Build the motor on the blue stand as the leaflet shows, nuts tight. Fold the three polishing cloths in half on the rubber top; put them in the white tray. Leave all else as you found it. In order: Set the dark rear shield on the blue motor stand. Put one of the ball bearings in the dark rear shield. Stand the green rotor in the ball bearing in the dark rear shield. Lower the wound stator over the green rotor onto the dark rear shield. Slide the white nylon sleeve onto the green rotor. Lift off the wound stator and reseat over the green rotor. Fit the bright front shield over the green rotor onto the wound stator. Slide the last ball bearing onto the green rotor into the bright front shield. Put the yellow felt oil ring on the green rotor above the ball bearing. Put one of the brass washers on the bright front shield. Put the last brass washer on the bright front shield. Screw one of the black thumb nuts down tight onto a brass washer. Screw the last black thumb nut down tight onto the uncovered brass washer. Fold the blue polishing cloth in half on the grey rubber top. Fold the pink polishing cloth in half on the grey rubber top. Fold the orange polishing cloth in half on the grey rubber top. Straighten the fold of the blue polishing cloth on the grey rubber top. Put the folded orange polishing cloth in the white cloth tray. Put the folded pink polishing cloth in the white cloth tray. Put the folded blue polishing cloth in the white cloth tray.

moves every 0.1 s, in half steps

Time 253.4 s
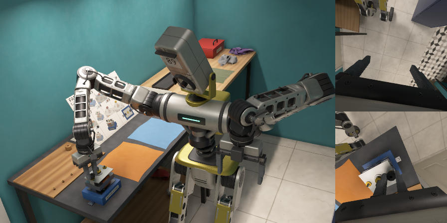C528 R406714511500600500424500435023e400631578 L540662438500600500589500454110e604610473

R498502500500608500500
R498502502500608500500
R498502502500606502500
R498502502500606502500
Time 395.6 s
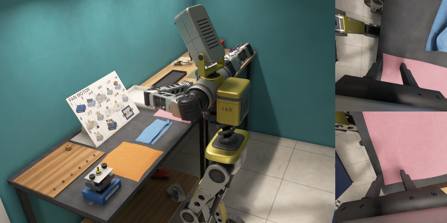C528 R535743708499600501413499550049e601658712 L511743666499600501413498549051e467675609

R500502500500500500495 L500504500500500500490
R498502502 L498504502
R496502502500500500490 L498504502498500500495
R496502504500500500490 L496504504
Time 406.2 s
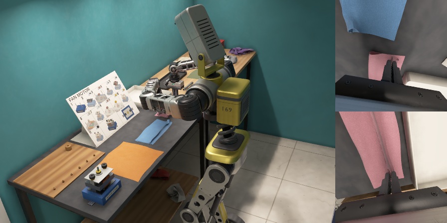C528 R495739731500600500413500550019e565671722 L471739687510598518413500549015e463676606

R500498500500500500516 L500496500500500500519
R498492500 L500492502
R496486502500500500506 L498486502500500500507
R498478502 L500478502
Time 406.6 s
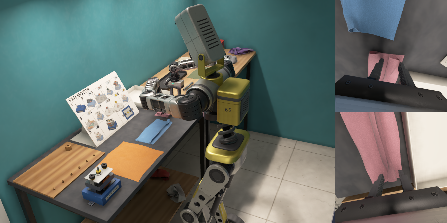C528 R495738732500600500413500550041e565671722 L471738688510598518413500549041e463676606

R500470500500500500504 L500470500500500500503e492476499
R502464498 L502464498
R504462496 L502462498
R504462494 L504464494
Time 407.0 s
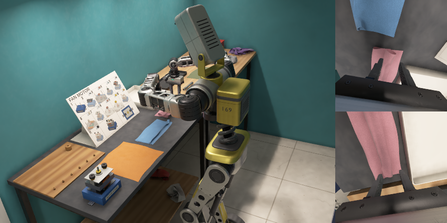C528 R495731732500600500413500550045e566669722 L471731688510598518413500549044e462671606

R505468490 L507468491
R505478490 L505476490
R503486492 L503486492500500500503
R500492496 L500494496
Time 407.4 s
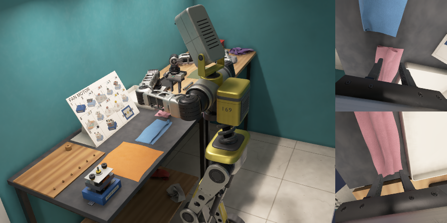C528 R496725730500600500413500550045e568667722 L472725686510598518413500549047e459668604

hold
hold
hold
R494508505500498500491 L494506505500500500489
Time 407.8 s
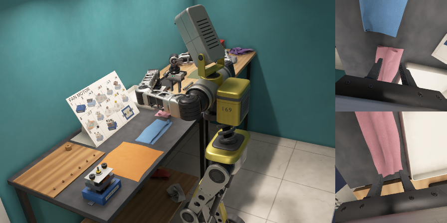C528 R496725730500600500413500550045e568667722 L472725686510598518413500549044e459668604

R489514509500498500474 L487512509500500500473
R483518513 L483516515
R481520514500500500489 L481518516500500500488
R481522516 L481522516
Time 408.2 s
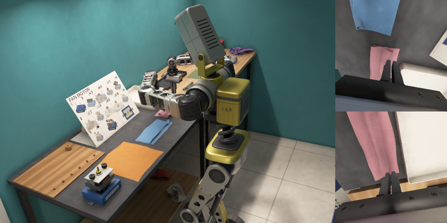C528 R492729732500600500413500549005e564669722 L468728689511598518413500549005e462670606

R483526515500500500495 L481524514500500500495
R487530511 L485528511
R494532505 L491532509
R498534502 L494534505
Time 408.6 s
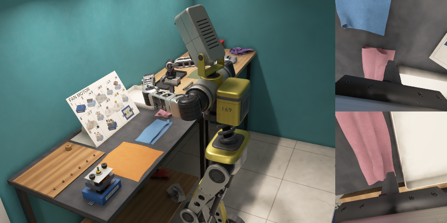C528 R490735734500600500413500549000e560671722 L465735691511598518413501549000e467673610

R500534500 L500534500
R502532498 L504530496
R508526495 L508526495
R519514490 L517516489
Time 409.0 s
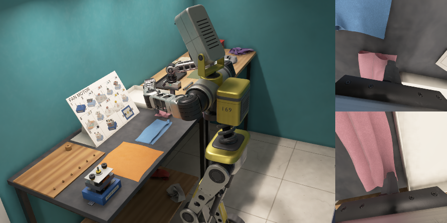C528 R490741734500600500413500549000e560673721 L466741690511598518413500549000e468676609

R525504488 L523506486
R523500486 L523500486
R519500488 L521500490e485494489
R517500491 L517500491
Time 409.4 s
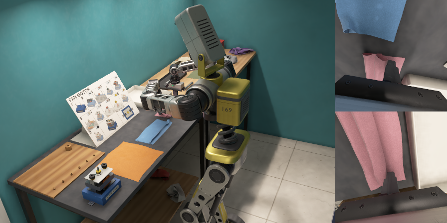C528 R496742731500600500413500549000e565673721 L471741688510598518413500549000e464677606

R515500493 L513500493
R510500495 L508500495
R504500496 L506500497
hold
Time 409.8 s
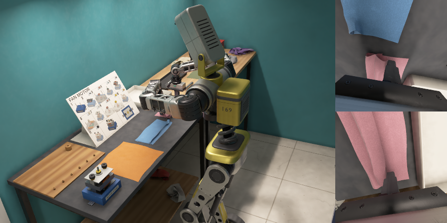C528 R498742730500600500413500549000e568672721 L473741686510598518413500549000e463677605

hold
hold
R498490498 L500490502
R496480498 L500480502
R496470496 L502470500
